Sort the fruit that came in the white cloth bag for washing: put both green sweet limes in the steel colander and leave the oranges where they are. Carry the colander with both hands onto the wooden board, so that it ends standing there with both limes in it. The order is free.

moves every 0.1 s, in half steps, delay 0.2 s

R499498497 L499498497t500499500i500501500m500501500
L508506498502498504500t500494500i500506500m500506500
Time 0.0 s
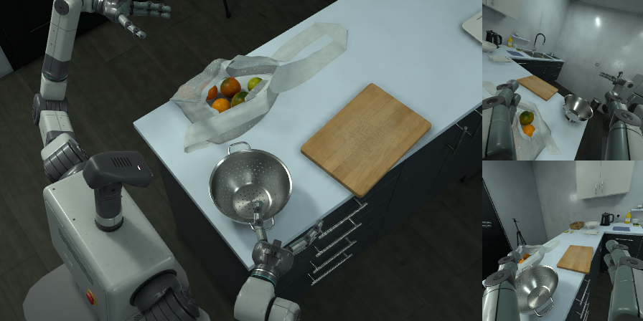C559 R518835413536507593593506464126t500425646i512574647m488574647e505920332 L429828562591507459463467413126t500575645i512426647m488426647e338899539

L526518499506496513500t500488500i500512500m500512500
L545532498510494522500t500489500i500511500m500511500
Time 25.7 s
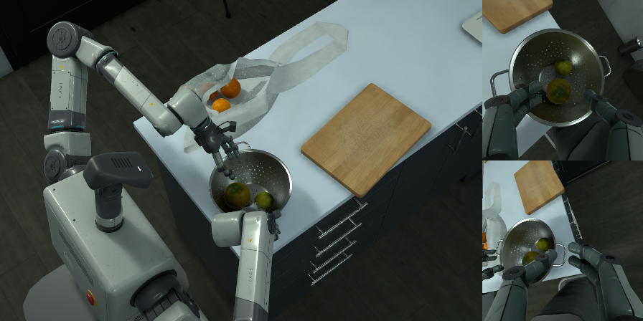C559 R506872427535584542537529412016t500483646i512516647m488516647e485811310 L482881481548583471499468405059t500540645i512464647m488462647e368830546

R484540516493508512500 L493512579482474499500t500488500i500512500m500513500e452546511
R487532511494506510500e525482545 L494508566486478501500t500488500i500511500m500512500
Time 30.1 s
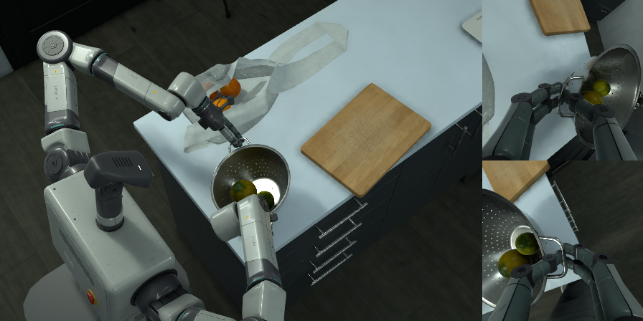C559 R504893434536587534525526407000t500496643i512506645m488504644e499808328 L486893503559575471522450416000t500505643i512493646m488495645e359843549

R498494499i500493497 L498494499t500493496
Lt500492496i500509496m500507497
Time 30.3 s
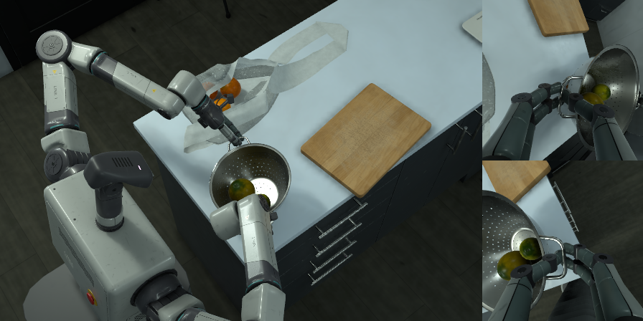C559 R504892434536587534525526407000t500496643i512506645m488504644e499808327 L486891502559575471522450416000t500504643i512493646m488496645e359842549

Rm500494498
R499484497 L498484499t500493497
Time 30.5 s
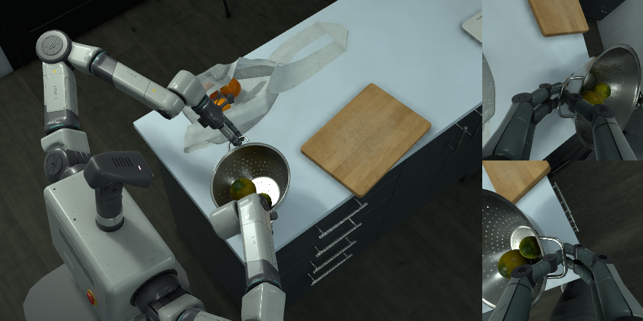C559 R504892434536587534525526407000t500496643i512505645m488504644e499808327 L486892503559575471522450416000t500504642i512494645m488496644e359842549

R503464499 L502462501i500509496
R518452508502496501500t500508496 L511450509500496500500
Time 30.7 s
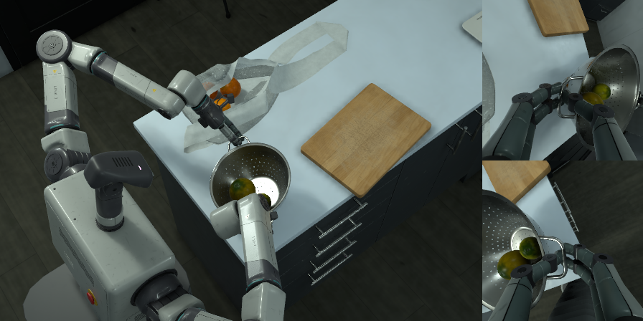C559 R505891434536587534525526407000t500496643i512505645m488504644e499808327 L486891503559575471522450416000t500504643i512494645m488496644e359842549

R543454522505494503500 L526454520497494501500t500492496
R568468535507490504500 L543468530493490500500
